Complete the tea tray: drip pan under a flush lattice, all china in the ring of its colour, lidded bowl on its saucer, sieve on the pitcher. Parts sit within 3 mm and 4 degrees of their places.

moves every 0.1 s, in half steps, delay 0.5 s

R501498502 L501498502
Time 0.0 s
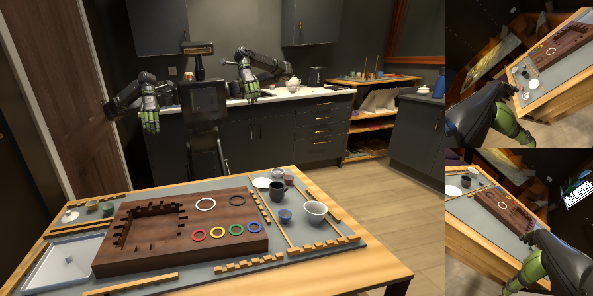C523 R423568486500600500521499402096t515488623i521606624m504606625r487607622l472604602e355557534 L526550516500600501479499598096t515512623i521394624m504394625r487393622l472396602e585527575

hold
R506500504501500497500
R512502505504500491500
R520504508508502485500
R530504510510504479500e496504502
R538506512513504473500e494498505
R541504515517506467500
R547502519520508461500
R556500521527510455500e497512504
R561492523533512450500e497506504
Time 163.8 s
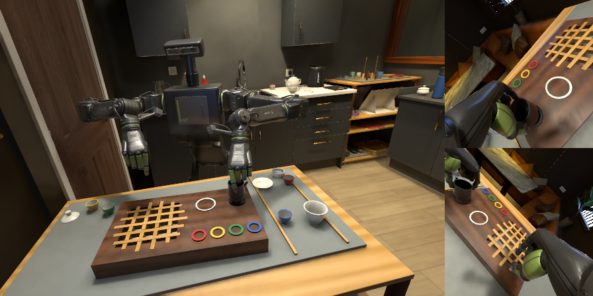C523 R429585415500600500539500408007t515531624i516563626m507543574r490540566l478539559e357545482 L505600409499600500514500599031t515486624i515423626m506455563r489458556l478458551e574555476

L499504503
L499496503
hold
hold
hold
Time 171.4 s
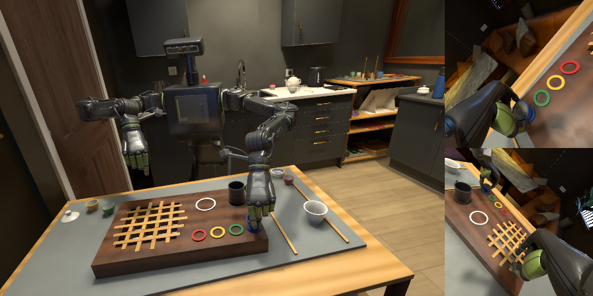C523 R429585415500600500539500408007t515531624i516563626m507543574r490540566l478539559e357544482 L516609375500600500513500599024t515481625i515429626m506455563r490458556l478458551e560559465

hold
L499498503
L499498503
hold
Lt501492499i501508499r500499500
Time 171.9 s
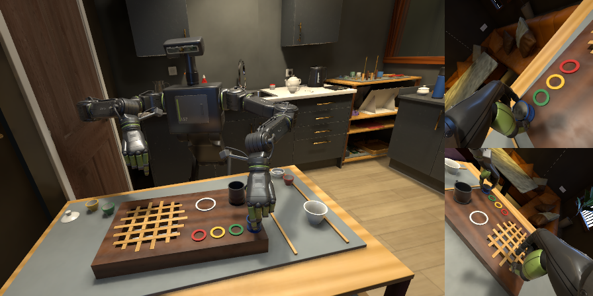C523 R429585415500600500539500408007t515531624i516563626m507543574r490540566l478539559e357544482 L516609375500600500513500599024t515482625i515429626m506455563r490458556l478458551e560560465

Lt500497500i500503500
L499496503t500501500i500499500r500501500
Lt500503500i500497500r500501500
Lt500505500i500496500
Lt500513499i500485499m500501504r500500503l500501503
Lt500508500i500488500m500500506r500501504
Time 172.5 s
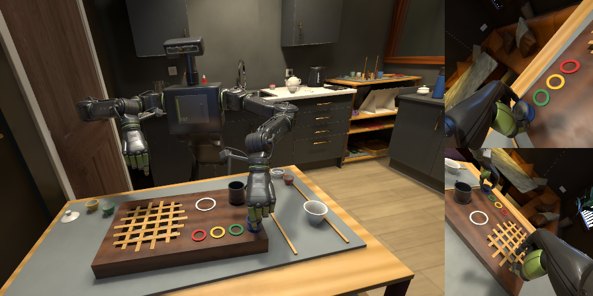C523 R429585415500600500539500408007t515531624i516563626m507543574r490540566l478539559e357544482 L516609375499600500513500599024t515482625i515429626m506455563r490457556l478458551e560560465

Lm500500506r500501507l501502506
L499496503m500500506l501501503
L499484503m500501505r500501504l500500503
L499470503m500501504r500500502l500500502
L506462512500506500500r500500502
L514460527500514500500r500500502
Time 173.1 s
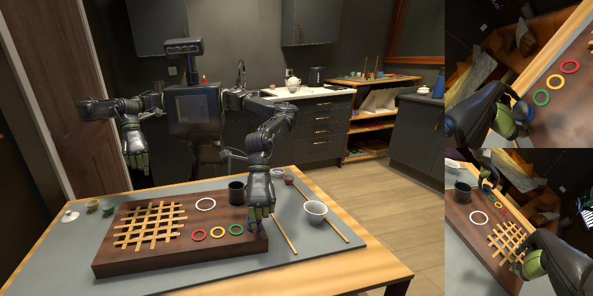C523 R429585415500600500539500408007t515531624i516563626m507543574r490540566l478539559e357544482 L516609375500600500513500599041t515492624i515416626m506456566r490459559l478459553e560560465

L529468548500528500500l501500501
L541478569500540500500
L549486580500546500500
L551494584500548500500l500501501
L550500585501550502500
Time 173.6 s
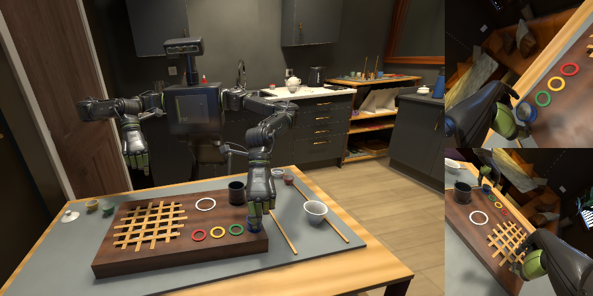C523 R429585415500600500539500408007t515531624i516563626m507543574r490540566l478539559e357544482 L517604375500600500515500599042t515493625i515414626m506456574r490460565l478460558e561558465

L550504587503550501500
L550506587502550499500
L552508586500550500500
L551510584501550502500
L550514587503550501500
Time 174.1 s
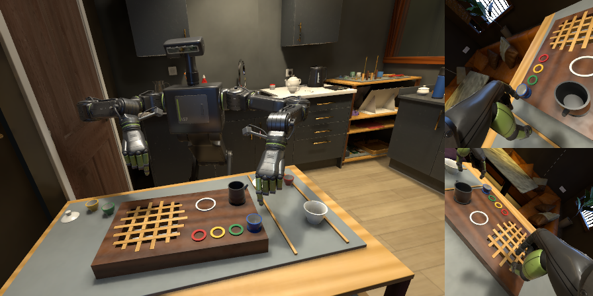C523 R429585416500600500539500408007t515531624i516563626m507543574r490540566l478539559e357544482 L528599393500600499549501587042t515493625i515414626m506456574r490460566l479460559e577557481

L550516585502550499500
L550518585502548499500
L550522585502548499500
L549528583502548499500
L544532574503544501500
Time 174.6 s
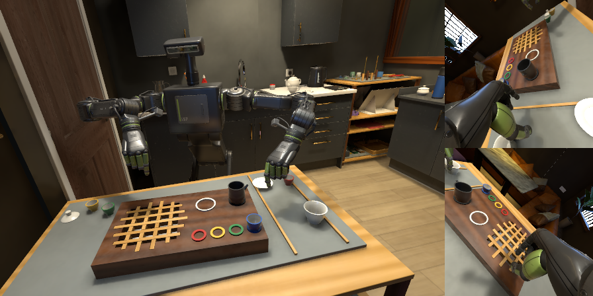C523 R429585415500600500539500408007t515531624i516563626m507543574r490540566l478539559e357544482 L542602417499600499583501555042t515493625i515414626m506456574r490460566l478461559e588556499

L538534562501536502500
L524532544500524500500
L512526523502512499500
L503514510502506499500
L500504504
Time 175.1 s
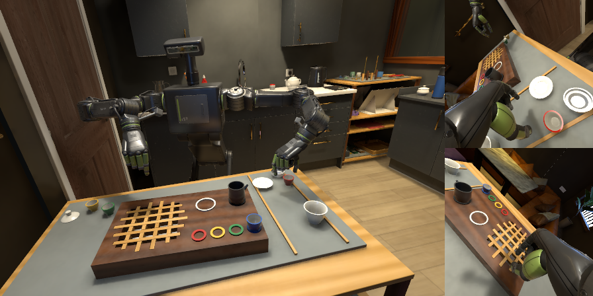C523 R429585415500600500539500408007t515531624i516563626m507543574r490540566l478539559e357544482 L556608439500600499599501513042t515493625i515414626m506456574r490460566l478461559e593553512

hold
hold
L498510501t500498500i500502500
L498524501500498500500t500496500i500503500
L498526501
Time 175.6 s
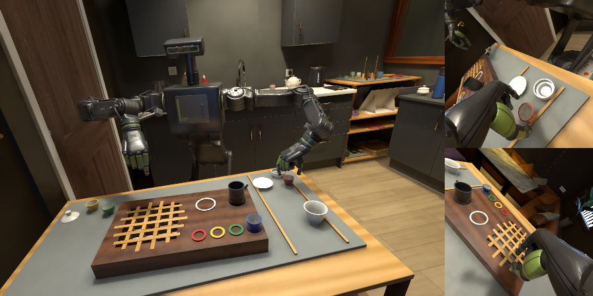C523 R429585415500600500539500408007t515531624i516563626m507543574r490540566l478539559e357544482 L562616449499600500600501493042t515493625i515414626m506456574r490460566l478461559e593552516

L498522501t500497500i500503500
Lt500497500i500503500
L497500504t500497500i500504500
Lt500497500i500504500
L499498503t500496500i500505500
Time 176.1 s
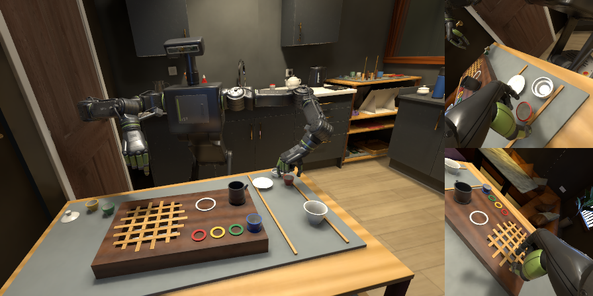C523 R429585415500600500539500408007t515531624i516563626m507543574r490540566l478539559e357544482 L562619449499600500600501493040t515491625i515416626m506456574r490460566l478461559e593553515

Li500505500
Lt500496500i500506500
Lt500496500i500507500
Lt500496500i500502500
Lt500495500
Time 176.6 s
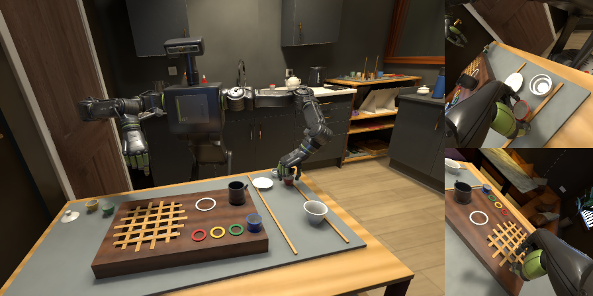C523 R429585415500600500539500408007t515531624i516563626m507543574r490540566l478539559e357544482 L562622449499600500600501493033t515486625i515421626m506456574r490460566l478461559e593553514

L499494503t500496499i500507498r500500499
L499482503t500493499i501512498m500500497r500500497l501499498
L498464501t500492498i501513497
L492440497497498499500i501510498m500500497r500500497l501500497
L483422488497494499500t501490498m500500497r500500497l501500498
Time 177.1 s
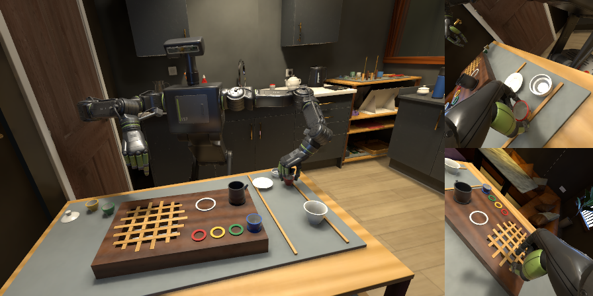C523 R429585415500600500539500408007t515531624i516563626m507543574r490540566l478539559e357544482 L562622449499600500600501493025t515482625i515426626m506456574r490460566l478461559e593553514

L467420474500488500500t501490499m500500497l500500498
L452426457502480499500m500500497r500500497l500500498
L439438446500474500500
L432450440500472500500m500500497r500499497l500499498e489508452
L426458439500472500500e485506443
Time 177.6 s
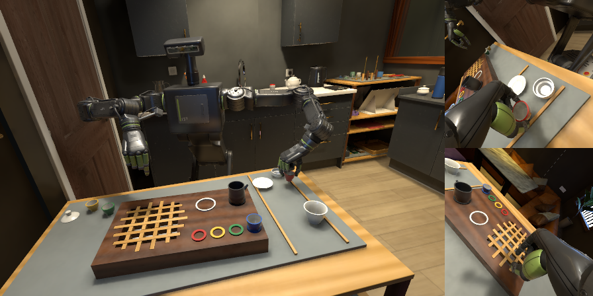C523 R429585415500600500539500408007t515531624i516563626m507543574r490540566l478539559e357544482 L561615449499600499600501494024t515482624i515429625m506456571r490460563l479460557e593552516

L425464435498470501500m500500497r500499497l500499498e479506441
L425470435498468501500e476504438
L425474435500468500500
L424480433500468500500m500499499r500499499l500499499
L422484434498468501500
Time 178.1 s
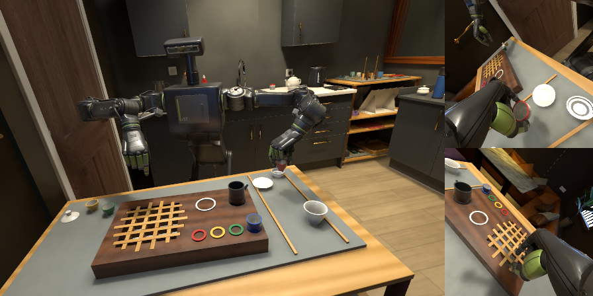C523 R429585415500600500539500408007t515531624i516563626m507543574r490540566l478539559e357544482 L548597436500600500599500513024t515482625i515429625m506456567r490460559l479460554e591554508

L422486434498468501500
L424488433498468501500r499499499
L422494434497468499500
L422498434499468498500
L424502433500468500500
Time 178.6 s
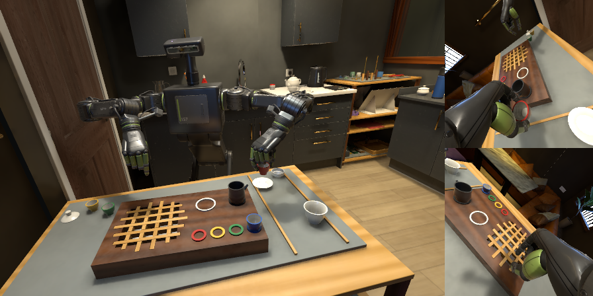C523 R429585415500600500539500408007t515531624i516563626m507543574r490540566l478539559e357544482 L528589417500600500591500541024t515482625i515429625m506456564r490459557l478459552e584555490

L421506432498468501500e428488442
L424514433497468499500e420490444
L426518434497468499500
L428530438500470500500
L432538440500472500500
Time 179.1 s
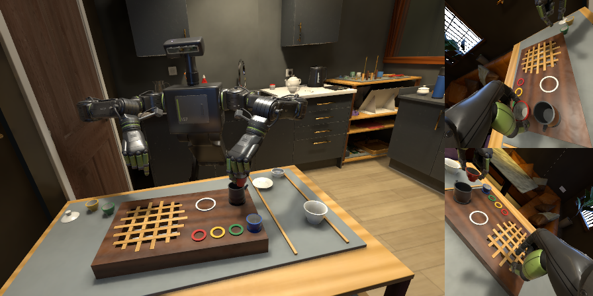C523 R429585415500600500539500408007t515531624i516563626m507543574r490540566l478539559e357544482 L507588398500600500575500566024t515482625i515429625m506455563r490458556l478458551e570554472

L443552450497476499500
L460558464497482499500t499490499r500499500
L479550481500488500500
L493536495
L501520502
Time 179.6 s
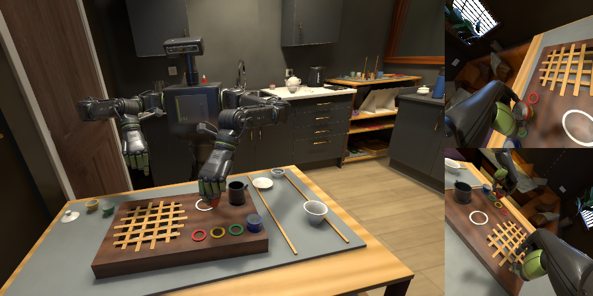C523 R429585415500600500539500408007t515531624i516563626m507543574r490540566l478539559e357544482 L486592379499600500552500586024t515482625i515429625m506455563r490458556l478458551e547553457

hold
hold
hold
hold
hold
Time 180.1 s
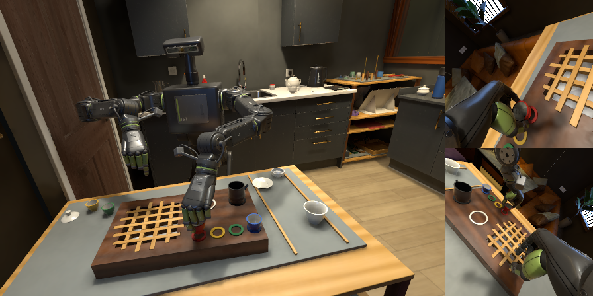C523 R429585415500600500539500408007t515531624i516563626m507543574r490540566l478539559e357544482 L476605369500600500539500592024t514482625i515429625m506455563r490457556l478458551e532558453

Lt501490498
L502498504
hold
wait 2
L501498502
L498502501
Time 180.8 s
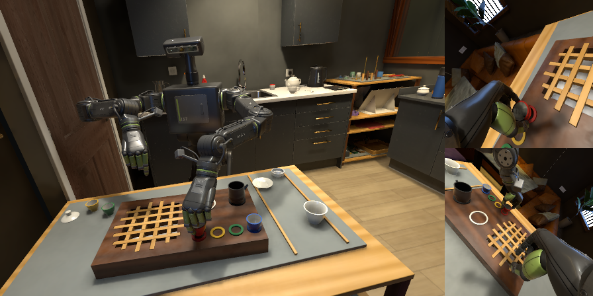C523 R429585415500600500539500408007t515531624i516563626m507543574r490540566l478539559e357544482 L476606370500600500539500592024t514482625i515429625m506455563r490457556l478458551e533559453

L496504502502500499500
L498506501
L501506502
L502508504
L501506502
L501506502
L499504503
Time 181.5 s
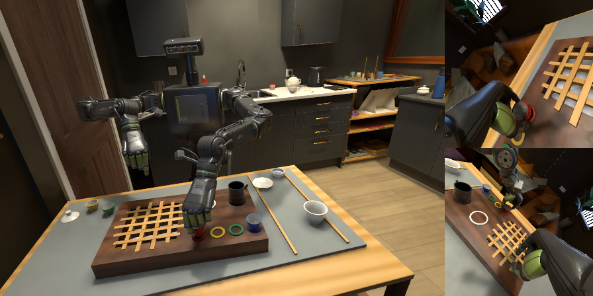C523 R429585415500600500539500408007t515531624i516563626m507543574r490540566l478539559e357544482 L476607370500600501539499592024t514481624i515429625m506455563r490457556l478458551e532559453

L501498502
hold
L499498503
hold
hold
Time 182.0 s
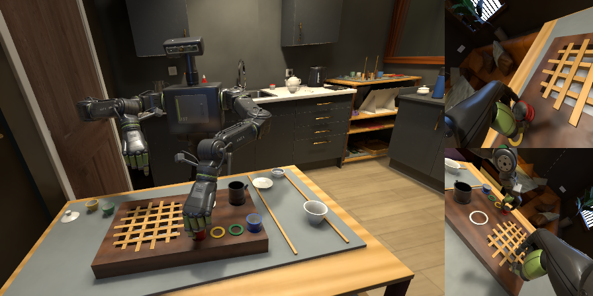C523 R429585415500600500539500408007t515531624i516563626m507543574r490540566l478539559e357544482 L476609369500600501539499592024t514481624i515429625m506455563r490457556l478458551e531560453

hold
Lt502491499i501508499
Lt501496500i501504500
L501496502t500501500i500499500
Lt500502500i500498500
Lt500504500i500496500
Lt500509500i500489500m500501503r500502502l500501502
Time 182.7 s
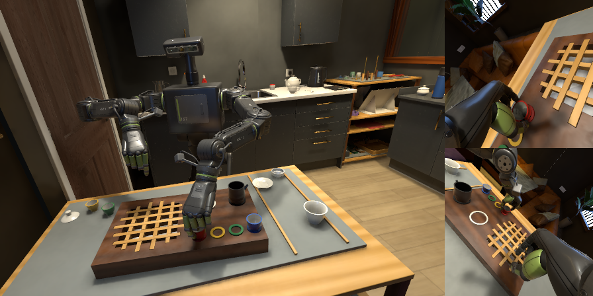C523 R429585415500600500539500408007t515531624i516563626m507543574r490540566l478539559e357544482 L476609369500600501539499592024t514481624i515429625m506455563r490457556l478458551e531560453

Lt500507500i500491500m500500506r500503504l501502503
Lt500504500m500500506r500502507l501503504
L500494504m500500506l501501504
L502484504m500501505r500501503l500500503
L501470502r500500502l500499503
L501452502m500500502r500500502l500500502
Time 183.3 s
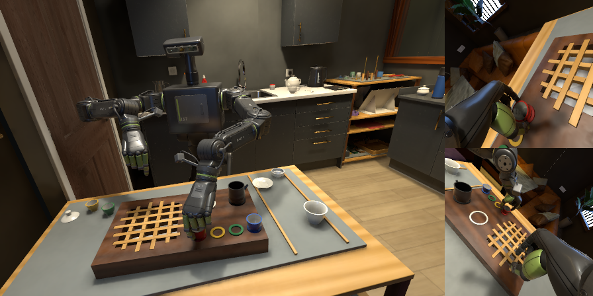C523 R429585415500600500539500408007t515531624i516563626m507543574r490540566l478539559e357544482 L476609369500600501539499592032t515486624i515423626m506456564r490457556l478459552e531560453

L500438504r500500502
L499430503m500500501r500500502l501500501
L501434502l501500501
L501450502
L499466503
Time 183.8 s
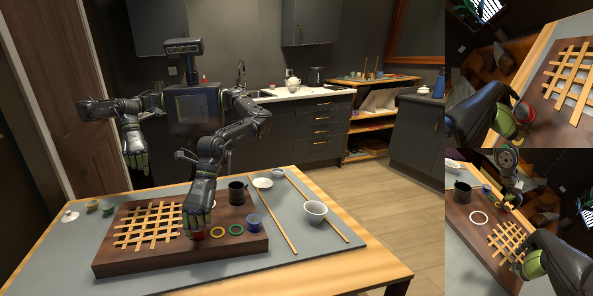C523 R429585415500600500539500408007t515531624i516563626m507543574r490540566l478539559e357544482 L476606369500600501539499592038t515490624i515417626m506457573r490460563l478461557e532559452

L500482504
hold
L501498502
hold
B500501501
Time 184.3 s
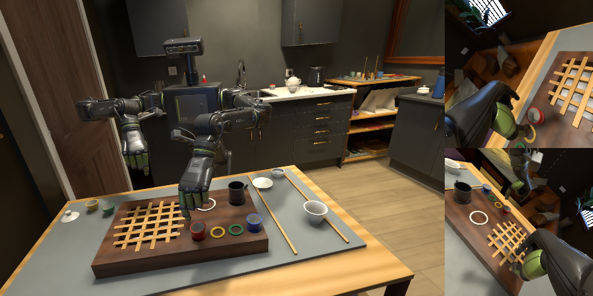C523 R429585415500600500539500408007t515531624i516563626m507543574r490540566l478539559e357544482 L476591369500600501539499592038t515490624i515417626m506457574r490460566l479461559e531552452

B499506510
B497517525
B495528542
B494537555
B493541563
B492541563
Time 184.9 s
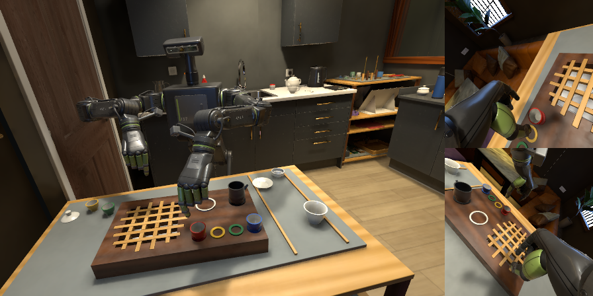C523 R429585415500600500539500408007t515531624i516563626m507543574r490540566l478539559e357544482 L476588370500600501539499592038t515490624i515417626m506457574r490460566l479461560e531551452

B493538558
B494531547
B496522533
B498510515
hold
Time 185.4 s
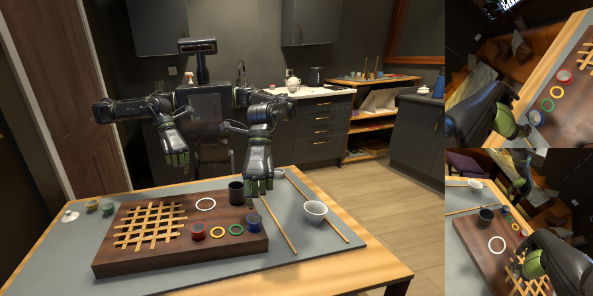C523 R462585413500600500552500414007t515531624i516563626m507543574r490540566l478539559e386544466 L515588374500600501525499597038t515490624i515417626m506457574r490460566l479461560e562551466

hold
hold
hold
hold
hold
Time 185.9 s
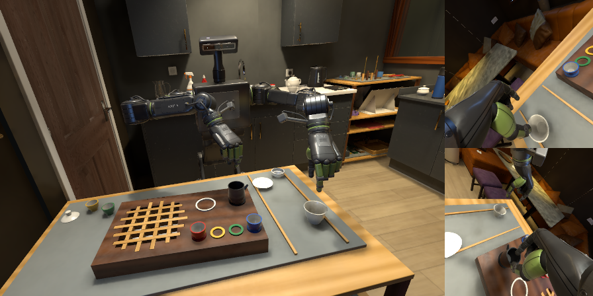C523 R504584418499600500566501425007t515531624i516563626m507543574r490541566l478539559e413544457 L563588389499600501507499600038t515490624i515417626m506457574r490460566l479461560e588551484

hold
hold
R481498503t500497500i500503500
R462498506500502500500t500485500i500515500
R440500506500504500500t500477500i500523500
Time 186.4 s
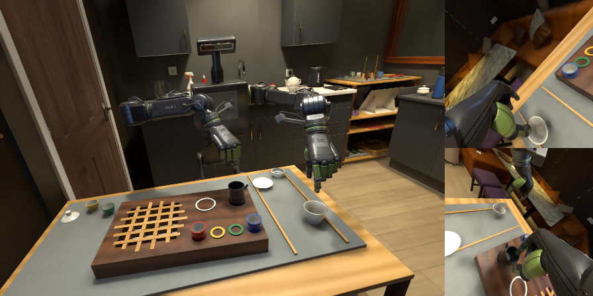C523 R503585417500600500566500425007t515531624i516563626m507543574r490541566l478539559e413544457 L561588388500600501508499600038t515490624i515417626m506457574r490460566l479461560e587551484

R420502507500504500500t500481500
R405504508500506500500
R397504509500506500500
R395506510500506500500e424504558
R397508509500504500500
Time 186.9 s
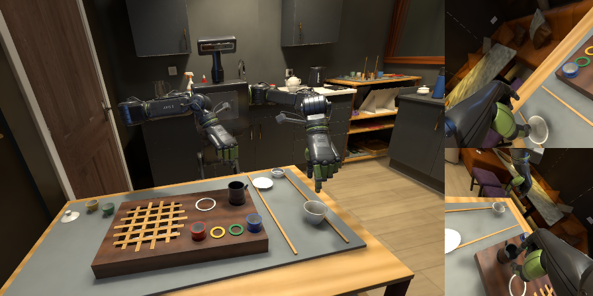C523 R499585417500600500566500424013t515527624i516567626m507543574r490540566l478539559e410544458 L561588388500600501508499600038t515490624i515417626m506457574r490460566l479461560e588551484

R399510508500504500500
R396512508501506502500
R399512508501506502500
R397514509500506500500
R399514508500506500500
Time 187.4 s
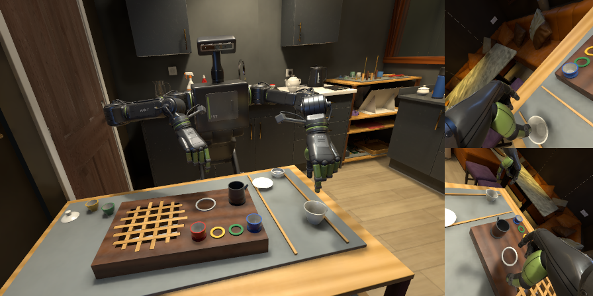C523 R473587419500600500561500421042t515508624i516586626m507543574r490540566l478539559e389547471 L561588388500600501508499600038t515490624i515417626m506457574r490460566l479461560e588551484

R399516508500506500500
R399516508500506500500
R399518508501506502500
R399520508501506502500
R399520508500504500500
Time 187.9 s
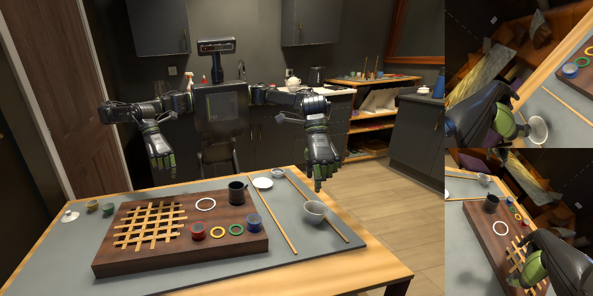C523 R444590420500600500557500418042t515508624i516586626m507543574r490541566l478539559e373551490 L561588388500600501508499600038t515490624i515417626m506457574r490460566l479461560e587551484

R401520508498504501500
R401524508498506501500
R402526509501506502500
R402528509501506502500
R405530508500506500500
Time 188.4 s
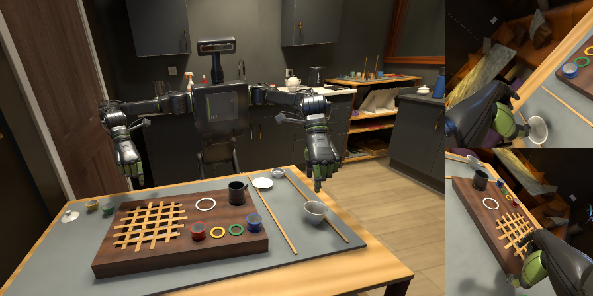C523 R416596422500600501553500415042t515508624i516586626m507543574r490540566l478539559e365552507 L561588388500600501508499600038t515490624i515417626m506457574r490460566l479461560e587551484

R405534508500506500500
R414538507498504501500
R429538507498504501500
R454534506
R478526505
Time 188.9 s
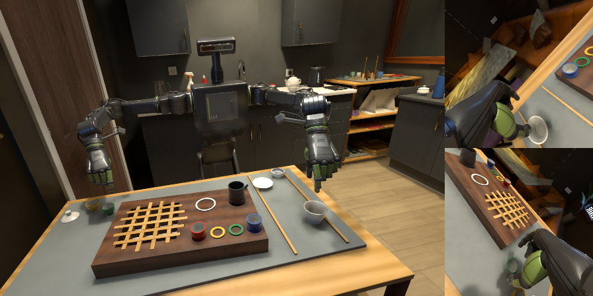C523 R388604423500600500548500413042t515508624i516586626m507543574r490541566l478539559e362551518 L561588388500600501508499600038t515490624i515417626m506457574r490460566l479461560e587551484

R495512503
hold
hold
hold
hold
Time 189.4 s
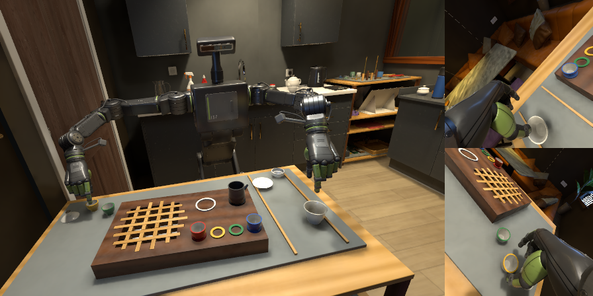C523 R366614424501600500545499411042t515508624i516586626m507543574r490541566l478539559e362552518 L561588388500600501508499600038t515490624i515417626m506457574r490460566l479461560e587551484

hold
R504496503
R505496502
hold
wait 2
R502510504t500505500i500496500
